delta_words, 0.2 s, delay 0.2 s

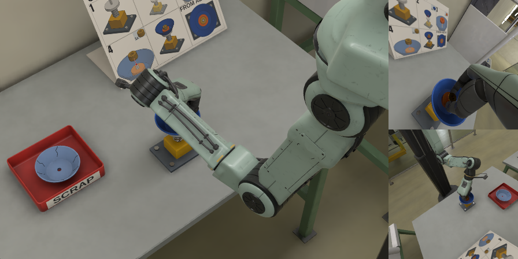R -54 1296 1080, -1 100 0, 59 1 81, 11, tips 19 35 149, 21 76 150, 8 54 76, -13 51 68. Base. Camera 1442, -1 78 62, 100 1 0

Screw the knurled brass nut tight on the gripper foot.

R up 1 near 1 cw 13 tipright 1 open 2t500499500i500502500m500500500r500500500 B500500500
